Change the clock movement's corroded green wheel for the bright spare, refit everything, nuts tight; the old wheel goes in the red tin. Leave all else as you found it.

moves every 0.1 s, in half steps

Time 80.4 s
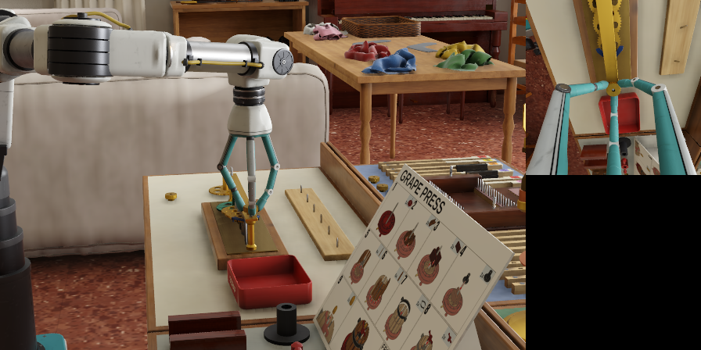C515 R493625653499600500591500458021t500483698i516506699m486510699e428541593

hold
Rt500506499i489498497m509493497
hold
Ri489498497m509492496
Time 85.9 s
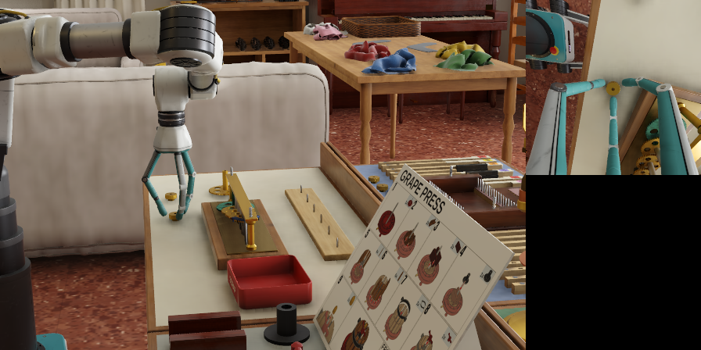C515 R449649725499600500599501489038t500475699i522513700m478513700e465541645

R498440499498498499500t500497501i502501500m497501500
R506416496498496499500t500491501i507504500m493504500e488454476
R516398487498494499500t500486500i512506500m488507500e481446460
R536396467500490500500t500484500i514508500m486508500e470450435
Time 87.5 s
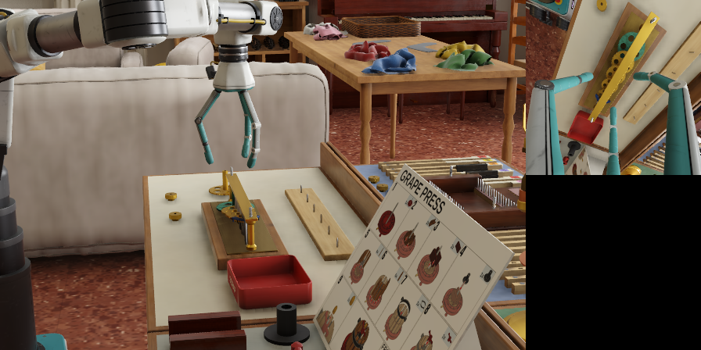C515 R485611692499600500599501514089t500449700i544525700m456525700e447529613

R503512497
hold
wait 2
R497498501
hold
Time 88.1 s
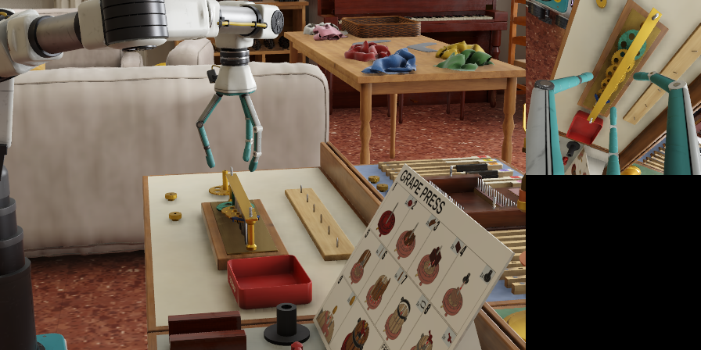C515 R485612692500600499599501515089t500449700i544525700m456525700e447530613

hold
R497508501
R497520501
R497542501
R499558502
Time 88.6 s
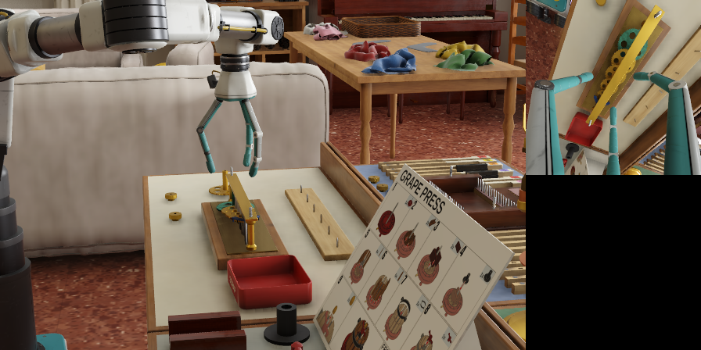C515 R486616692500600499599501515089t500449700i544525700m456525700e447531613

R499566502e507522503
R499562502
R497552501
R497540503
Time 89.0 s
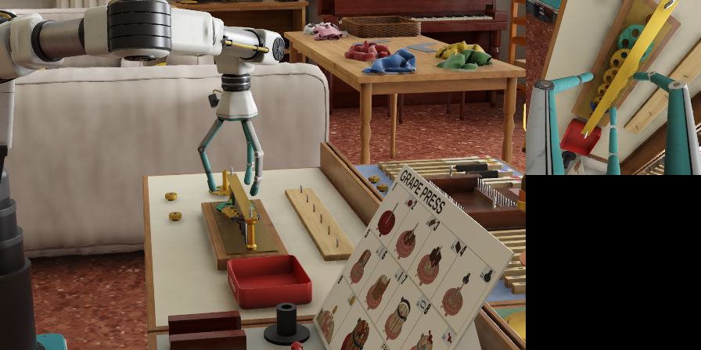C515 R486626692499600499599501515089t500449700i544525700m456525700e449534614

R496528500
R497518501
hold
hold
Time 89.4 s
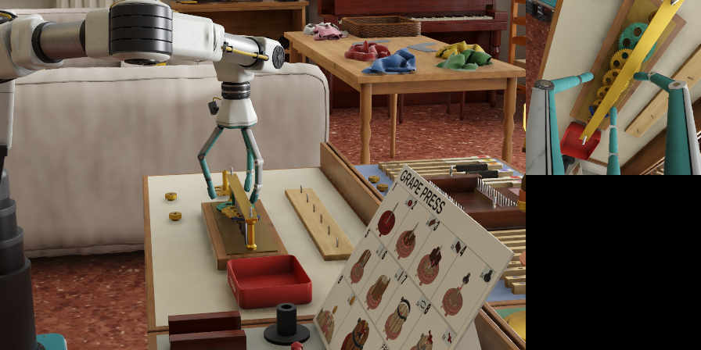C515 R486629692500600499599501515089t500449700i544525700m456525700e449536614

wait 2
R497500501
R497502501t500503500i498499500m502499500
Rt500505500i496498500m504498500
Rt500505500
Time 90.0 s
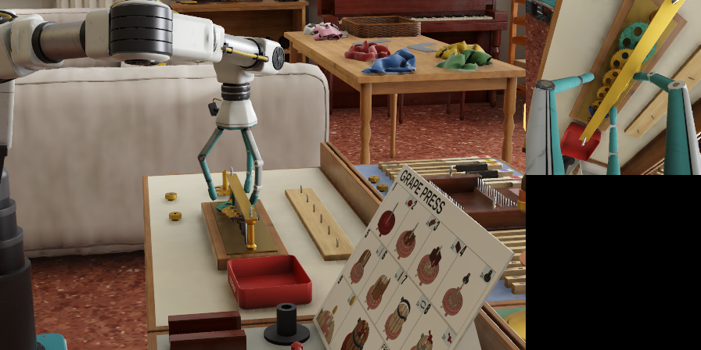C515 R486630692500600499599501515084t500452700i542524700m458524700e449536614

Rt500505500i496497500m504497500
Rt500505500i496497500m504497500
Rt500505500i495497500m504497500
Rt500505500i495497500m504497500
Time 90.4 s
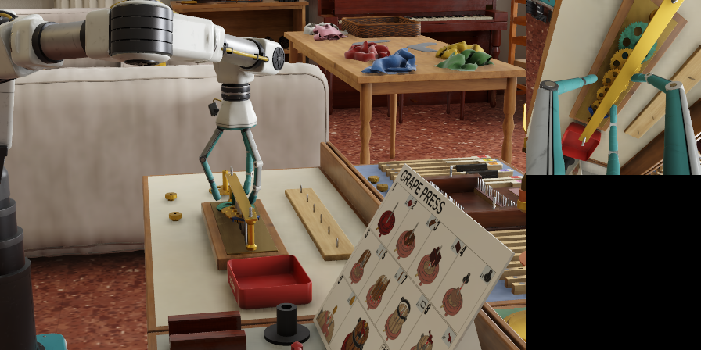C515 R486630692500600499599500515073t500458700i537522700m462522700e449536614

Rt500505500i500500499m505497500
Rt500505500
Rt500506500m505497500
Rt500506500
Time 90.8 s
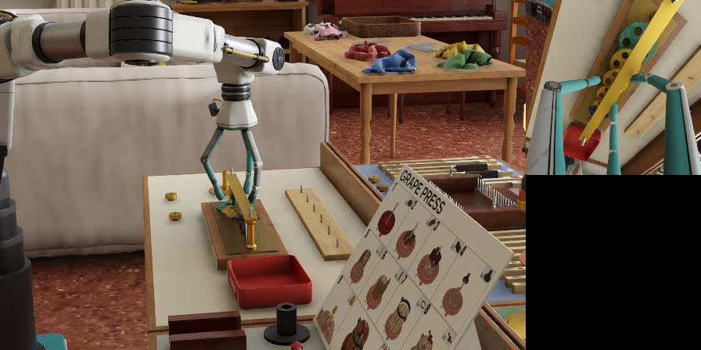C515 R486630692500600499599500515066t500465700i537522699m465521700e449536614

Rt500506499m504496499
Rt500506499m504496499
Rt500505500
Rt500504500
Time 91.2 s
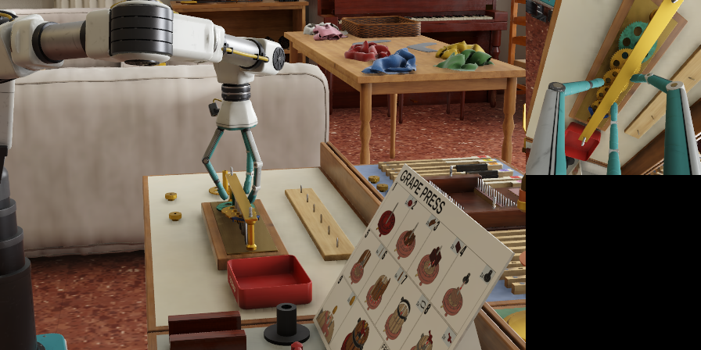C515 R486630692500600499599500515060t500473699i537522699m467521700e449536614

Rt500504500m504496499
Rt500504500m504496500
Rt500504500
Rt500504500
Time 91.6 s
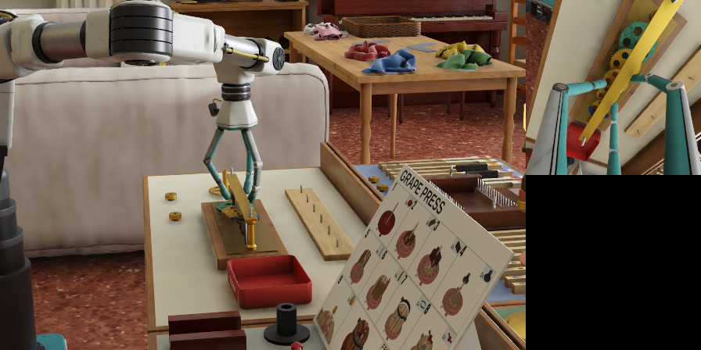C515 R486630692500600499599500515056t500479699i537522699m468521700e449536614

Rt500504500m504495499
Rt500504500
Rt500504500
Rt500504500
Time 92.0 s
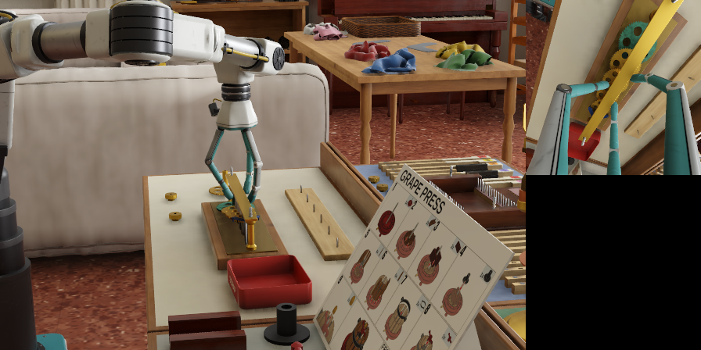C515 R486630692500600499599500515052t500484699i537522699m469520700e449536614

Rt500504500
Rt500504500
Rt500501500i499499500m501497499
Rt500506498i490494499m509492498
Rt500512495i482489497m518487495
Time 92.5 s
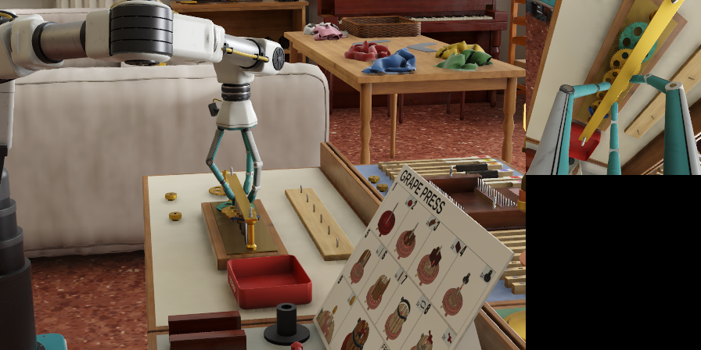C515 R486630692500600499599501515045t500488699i533521699m471520699e449536614

Rt500516494i480487496m522484494
Rt500516494i488488497m516485495
Rt500519493i492486497m511483496
Rt500518494m508482497
Rt500517494i494485497m507481496
Ri494484497m507480496
hold
Ri495484497m506480496
R499496502i496484498m505479497
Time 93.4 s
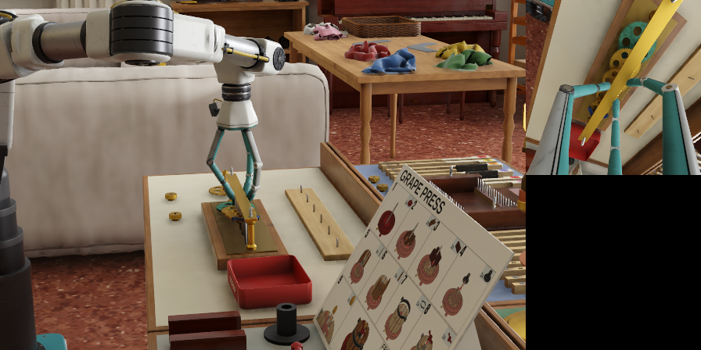C515 R486630692500600499599500515036t500488699i526519698m479519698e449536614

R501494503
R501486503i497484498m504479497
R499476502
R497462503
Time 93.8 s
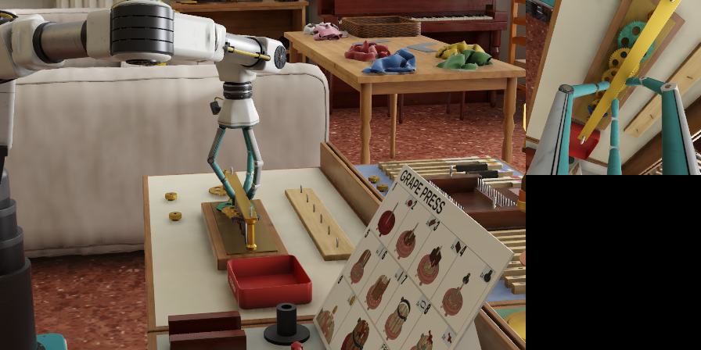C515 R487629692499600499599501515036t500485700i526517699m478516699e449536614

R497450501501500498500t500520493i498485498m503482497
R497446501
R497448501
R497458501
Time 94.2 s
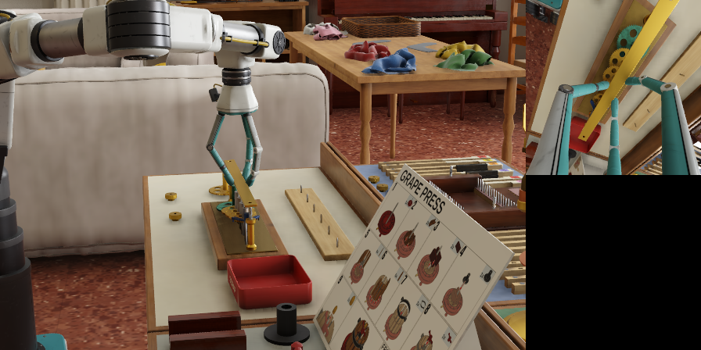C515 R486621692500600500599500515036t500485700i527516699m478516699e448534613

R497472501
hold
R497490501
hold
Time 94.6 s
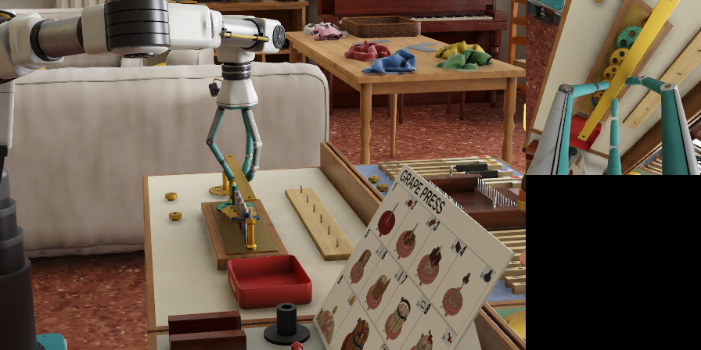C515 R486619692500600500599500515036t500485700i527516699m478516699e448533613

hold
R496484505e498494499
R489474511e499490502
R473472530e506484513
R453476555e515480527
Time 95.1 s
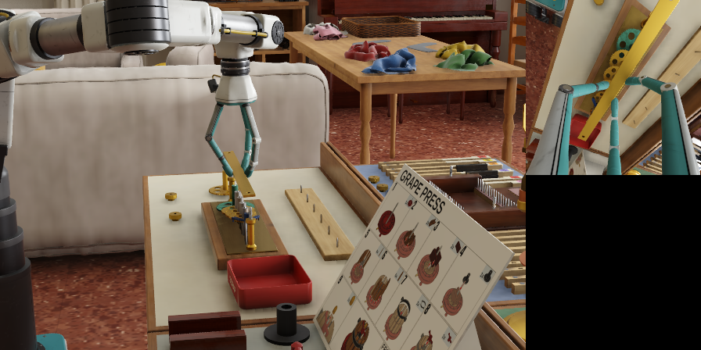C515 R485617693500600500599500515036t500485700i527516699m478516699e448531614

R433484584
R416490605
R407494618t500522492
R401496623e546478597
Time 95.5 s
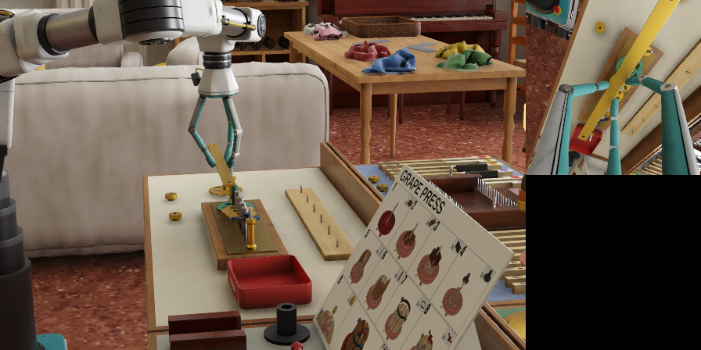C515 R475616708500600499599500515036t500485700i527516699m478516699e453528623

R398496624497500501500
R398496624
R398496624
R400502620e531486624
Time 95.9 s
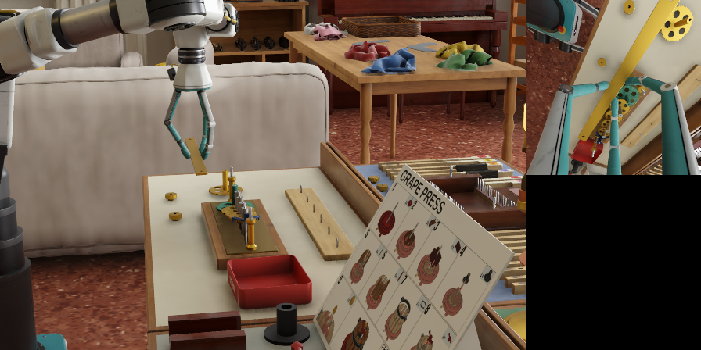C515 R459616727500600498599500515036t500485700i527516699m478516699e461524642

R409520608e526496622
R423544593e521512611
R446582563e521540585
R468610537e519558557
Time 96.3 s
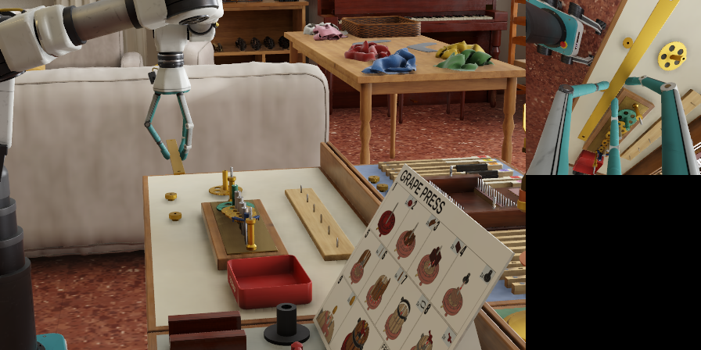C515 R447622743500600498599500515036t500485700i527516699m478516699e465525661

R483620515e517566534
R493610506
R496584500
R496560500
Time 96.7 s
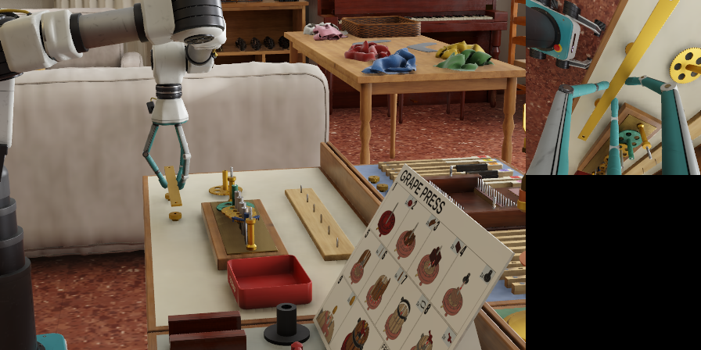C515 R446640745499600498599501515036t500485700i527516699m478516699e467534666

R497536501
R497518501
hold
R497500501
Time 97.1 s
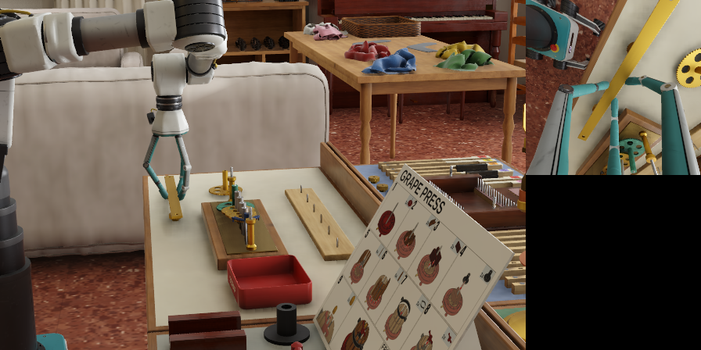C515 R446645745500600498599501515036t500485700i527516699m478516699e468537667

R497498501
hold
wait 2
R497502501498500499500
R499508502
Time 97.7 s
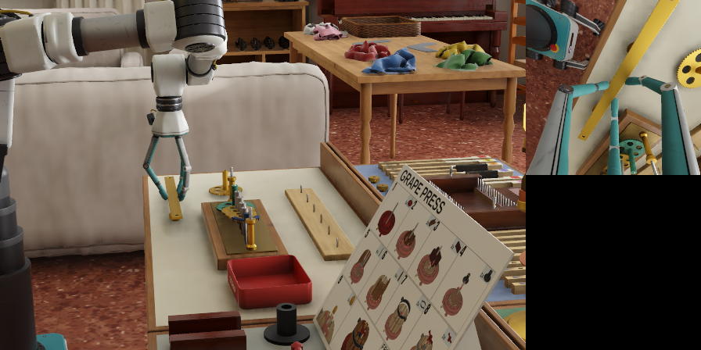C515 R446645745500600498599501515036t500485700i527516699m478516699e468537668

R499516502t500523491
R499518502
R497514501
R497510501t500517494i497492499m503487498
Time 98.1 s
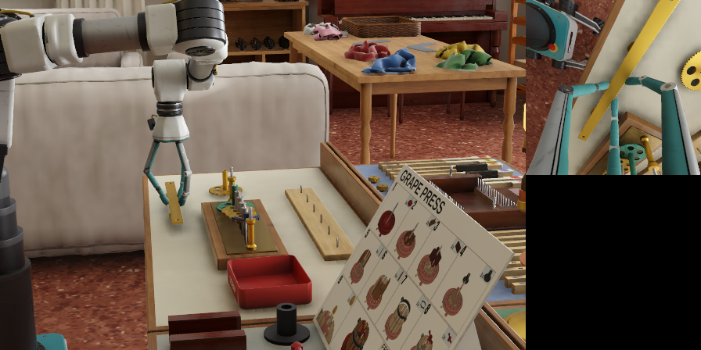C515 R446649745500600498599501515036t500485700i527516699m478516699e468539669

Rt500506498i500497499m501496499
R497502501t500499500i501500500m499500500
Rt500499500m499501500
Rt500499500i502500500m498501500
Rt500498500i503501500m497501500
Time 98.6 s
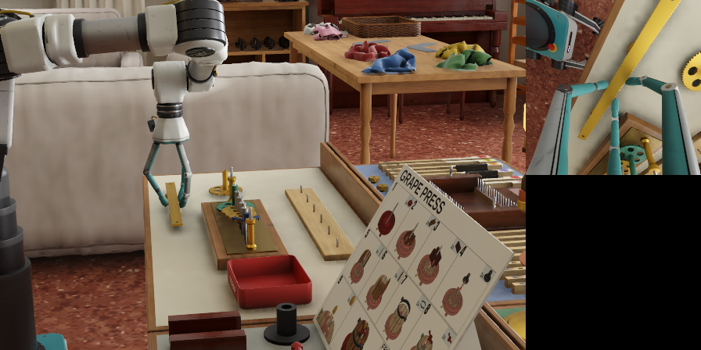C515 R446649745500600498599500515040t500482700i527517699m477518699e468540669

Rt500493499i506502500m494502500
Rt500483499i511505500m489503500
Rt500480500i514507501m486505501
Rt500481500i515508500m485507500
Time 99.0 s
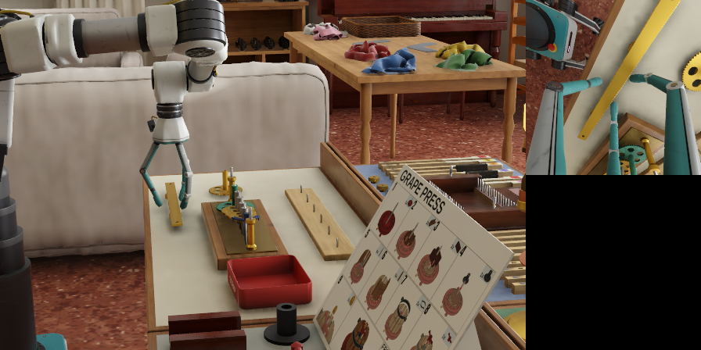C515 R446649745500600498599501515068t500465700i539523699m465521699e468540669

Rt500484500i514508500m485508500
Ri508505500m491504500
Ri502501500m497501500
Ri498499500m502499500
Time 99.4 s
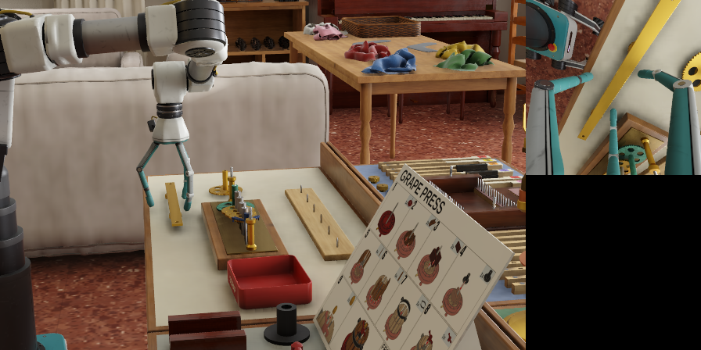C515 R446649745500600498599501515096t500449700i550529699m453527699e468540669

Ri497498500m503498500
Ri496498500
Ri496498500
Ri496498500
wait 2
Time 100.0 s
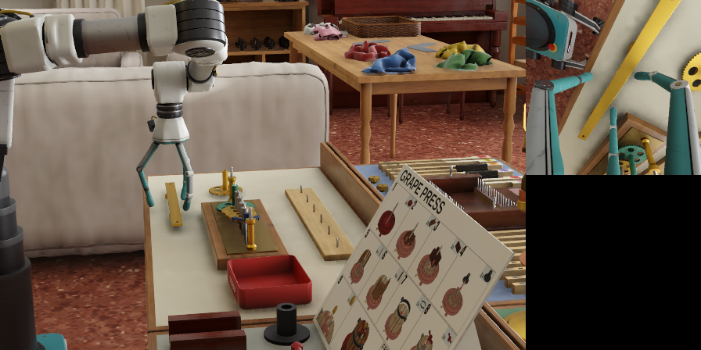C515 R446649745500600498599501515091t500449700i545526699m455526700e468540669

R497486501
R497472501
R497450501
R498430499t500503500i497499500m502499500
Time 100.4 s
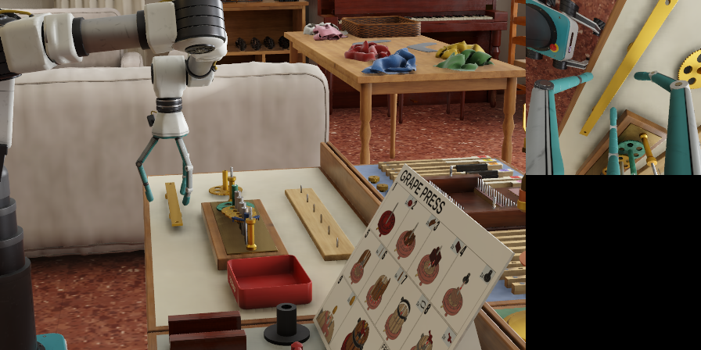C515 R446645745500600498599500515091t500449700i545526699m455526700e468538668

R500404500t500508500i493496500m507496500e490444481
R501382498498504499500t500512500i490494500m510494500
R508376484498516499500t500512500i490494500m510494500
R517386466500530500500t500512500i490494500m510494500
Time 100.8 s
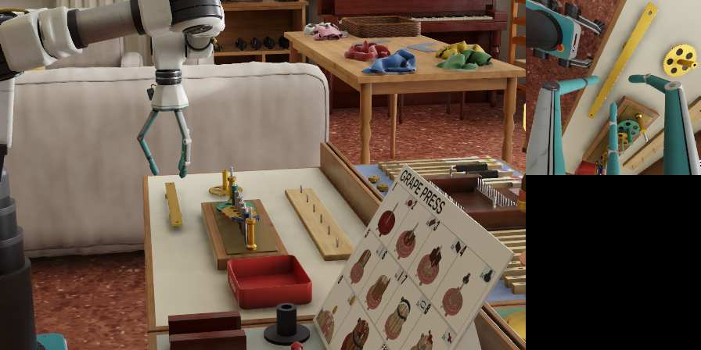C515 R447628743500600497599500511064t500464700i533519699m466519700e466529664

R535416436500544500500t500512500i490494500m510494500
R549448412500554500500t500512500i490494500m511494500e476480385
R558476396500562500500t500512500i490494500m511494500e470490377
R560490388500568500500t500505500i490494500m510494500
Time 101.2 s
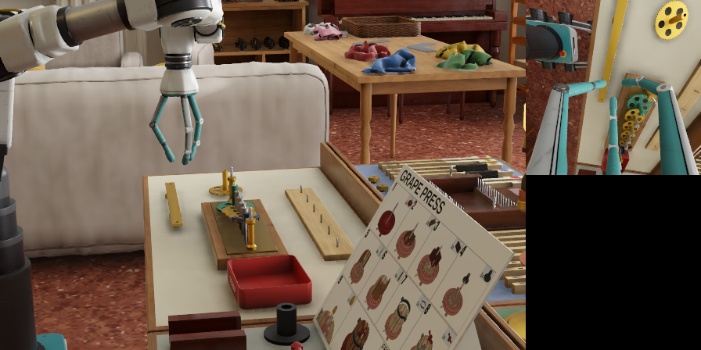C515 R454620730499600498598500482032t500480700i520512699m480512700e463524649

R562496389500572500500t500504500i496498500m505497500
R560498390500576500500m501499500
R561498393500578500500t500507498i494497498m506497498
R560498395499578497500t500501500i498499500m501500500
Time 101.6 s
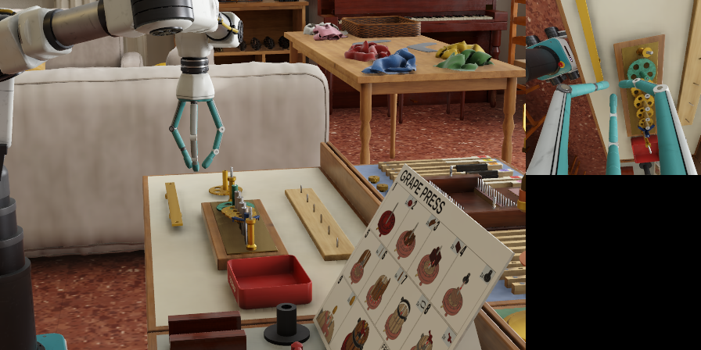C515 R464619713498600499583501444019t500485698i514509698m486508699e456525630

R559498396499578497500e449514405
R558498394498578499500t500497501m498501501e447516409
R558498394498578499500e446518413
R559498392498578499500e447522421
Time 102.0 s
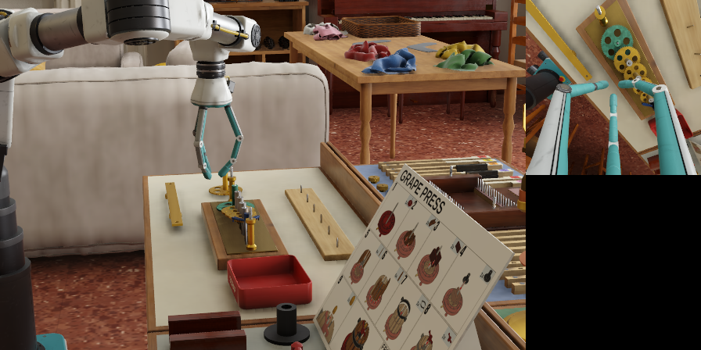C515 R473619696498600500552500415023t500482700i515509699m485509700e448528615

R561498393499576497500e445520425
R562498391499574497500e447524432
R563498387499570497500e450522442
R562500389498564499500
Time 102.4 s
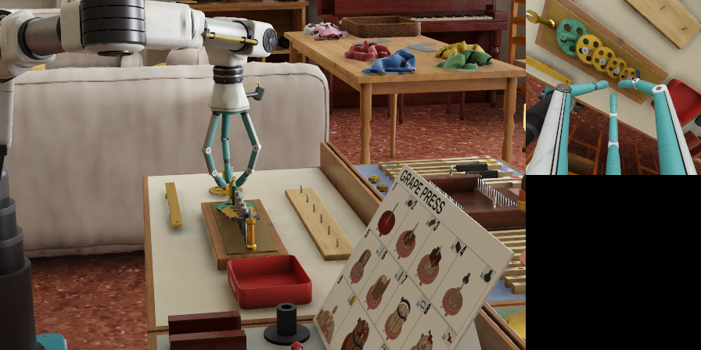C515 R483620678499600500515500401023t500482700i515509699m485509700e440531604

R555510401498554499500
R544520420499542497500
R527528446499528497500
R515528472499518497500
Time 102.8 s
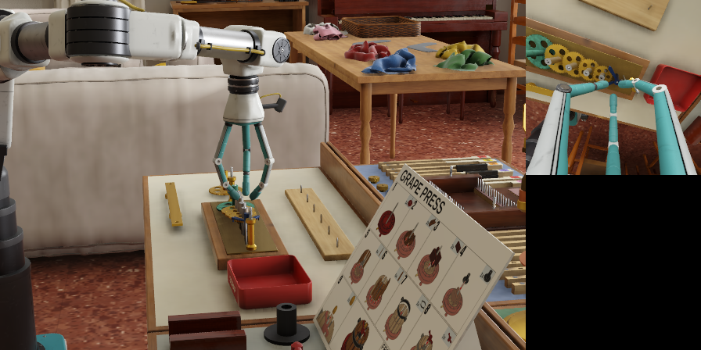C515 R490623666500600500492500400023t500482700i515509699m485509700e434534599

R504522489
R501516498
R497508501500502500500
R497502501
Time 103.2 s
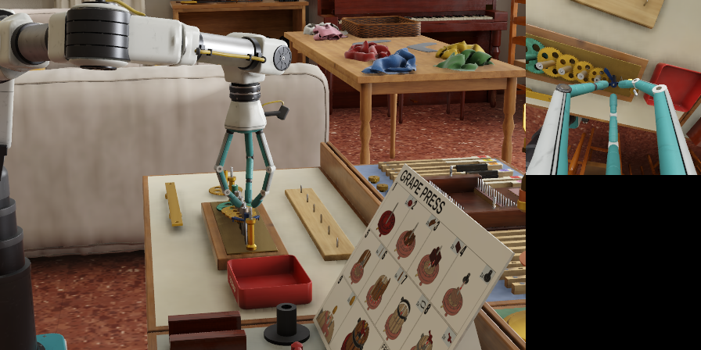C515 R491626665500600500489500401023t500482700i515509699m485509700e434536598

hold
hold
R497508501
R500520500
R500532500
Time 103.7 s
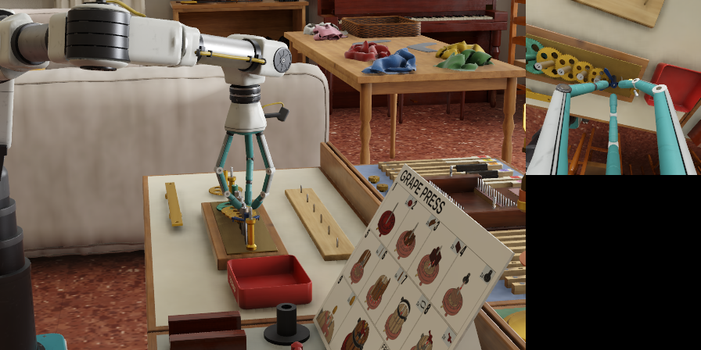C515 R491627665500600500489500401023t500482700i515509699m485509700e435536599

R500538500
R497532501
R497520501e501518498
R497510501
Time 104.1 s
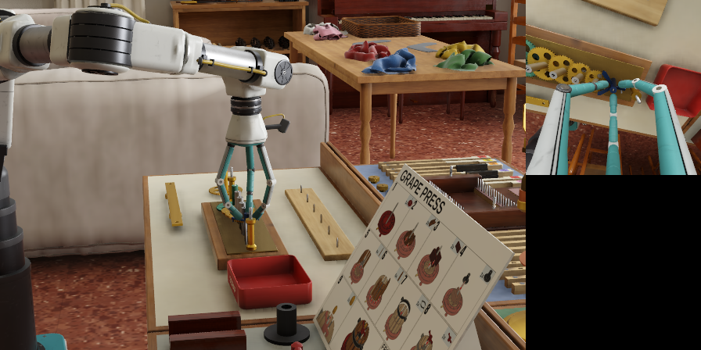C515 R491633665499600500489500401023t500482700i515509699m485509700e435538599

hold
hold
Rt500503500i498499500m502498500
Rt500505500i496497500m504497500
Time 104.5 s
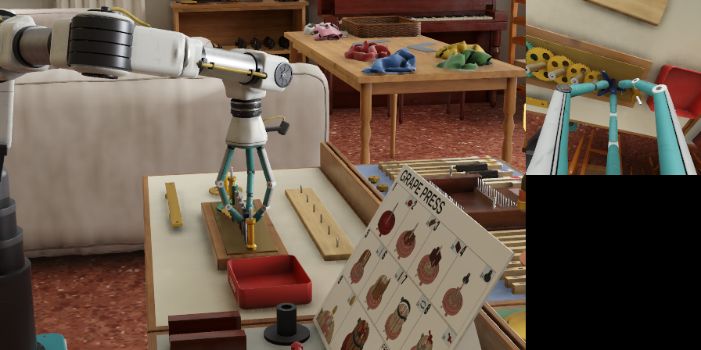C515 R491633665500600500489500401022t500483700i515509699m485509700e435539599

Rt500505500m505498500
Rt500505500i496498500m505498500
Rt500505500i496498500m505498500
Rt500505500i496498500m500499500
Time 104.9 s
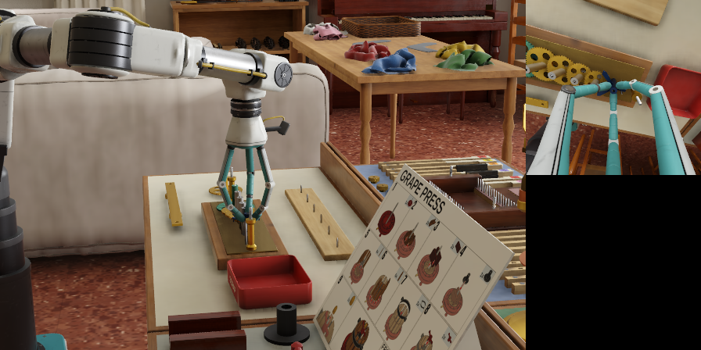C515 R491633665500600500489500401011t500489700i511506700m490506700e435539599

Rt500503499i496498499m504497498
Rt500507497i491495496m510494496
Rt500504498i494496497m508496497
hold
Ri495497498
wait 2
R497486501
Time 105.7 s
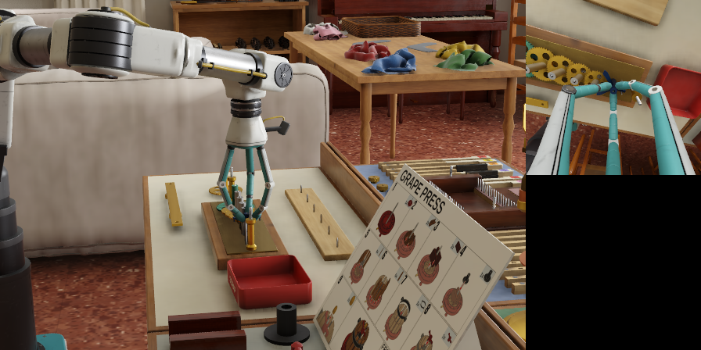C515 R491633665500600500489500401010t500489700i510505699m490506700e435539599

R497472501
R497446501
R497428501
R497420501
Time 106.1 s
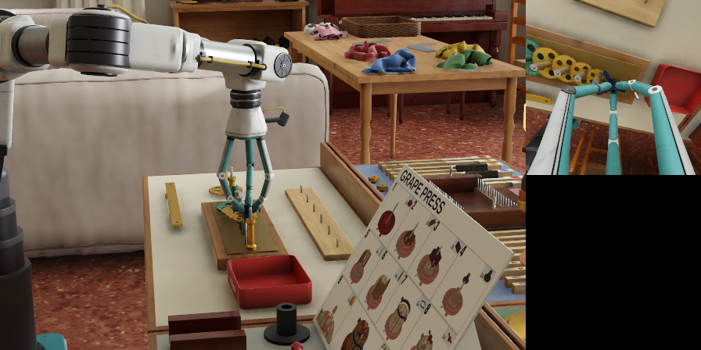C515 R491627665500600500489500401010t500489700i510505699m490506700e434538598

R497422501t500506498i493497498m508495497
R497432501i492497497m509495496
R499438502t500507497m510495496
R501436503500502500500i492496497
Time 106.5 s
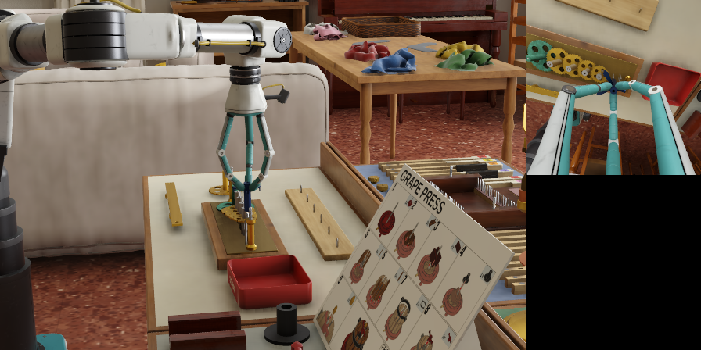C515 R491616665500600500489500401009t500490699i510506699m490506700e433536598

R510432502500504500500t500506498
R533444504500506500500e513478516
R556468505500508500500e527476530
R586502505498514499500e545488543
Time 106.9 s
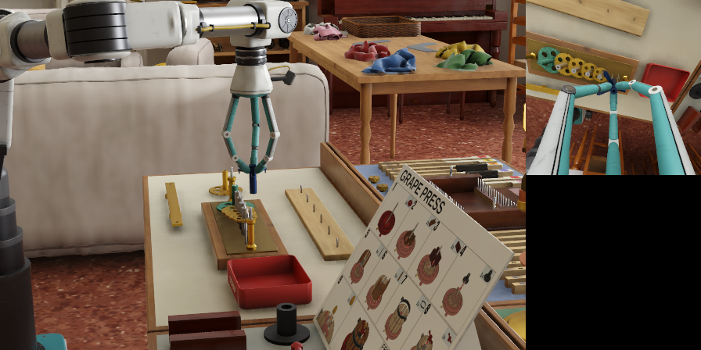C515 R495608665500600500486500401009t500490699i510506699m490506700e435532600

R607532505498518499500e559498559
R620552506498522499500e564508568
R626562506500522500500e567518575
R626564506501522498500e571524583
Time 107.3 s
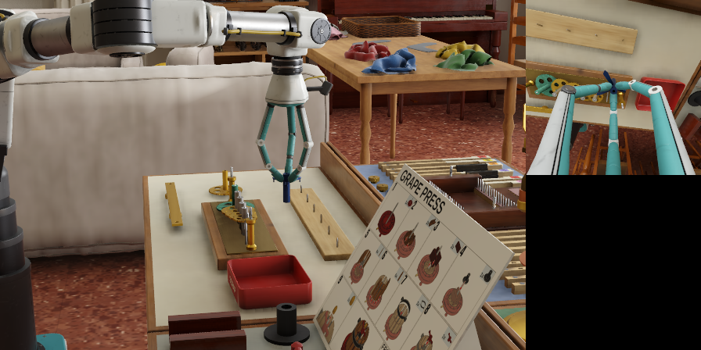C515 R513615665499600500476500403009t500490699i510506699m490506700e445532610

R624564505499522497500
R607562505499518497500
R586558505499514497500
R556550505
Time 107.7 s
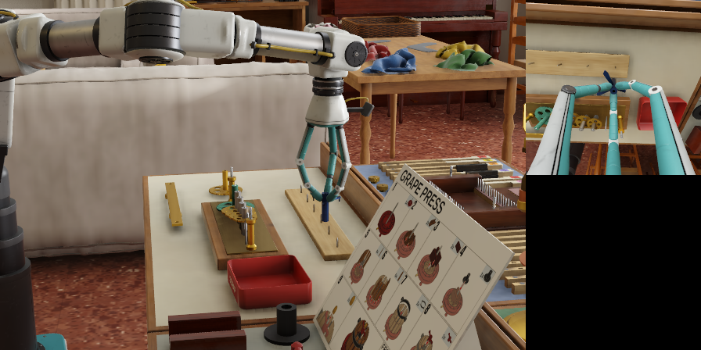C515 R532625666498600500466499406009t500490699i510506699m490506700e455537623

R529540503500506496500
R512526502i491497496
R502516501
hold
